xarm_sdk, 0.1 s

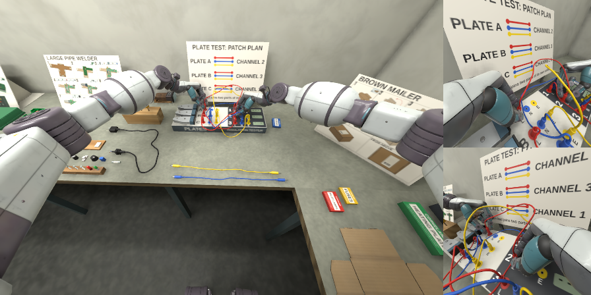R 880 -52 848, -19 63 -75, 97 25 -3, 0, tips 21 45 153, 25 70 154, 9 56 79. L 936 133 859, -25 -54 -81, -92 40 1, 0, tips 22 -44 154, 24 -72 156, 9 -54 93. Base. Camera 222 3 1353, 63 3 -78, 4 -100 0
right.set_servo_cartesian([880.2, -52.1, 848.1, -177.4, -41.1, 102.7])
right.set_gripper_position(0)
right.move_thumb(21.2, 44.7, 152.7)
right.move_index(24.6, 70.0, 154.4)
right.move_middle(9.2, 55.9, 78.6)
left.set_servo_cartesian([935.9, 133.5, 858.6, 179.0, -36.4, -113.1])
left.set_gripper_position(0)
left.move_thumb(21.6, -43.5, 154.1)
left.move_index(24.0, -71.7, 155.9)
left.move_middle(8.8, -54.2, 92.9)
base.move(0.0, 0.0, 0.0)

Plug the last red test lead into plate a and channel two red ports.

right.set_servo_cartesian([880.3, -52.3, 848.1, -177.3, -41.1, 102.8])
right.move_thumb(24.4, 68.1, 143.9)
right.move_index(28.4, 48.1, 145.3)
right.move_middle(9.1, 56.1, 78.8)
left.set_servo_cartesian([935.6, 133.5, 857.6, 179.0, -36.4, -113.1])
left.move_thumb(23.6, -65.5, 145.1)
left.move_index(28.0, -49.7, 145.9)
left.move_middle(8.8, -53.2, 88.9)
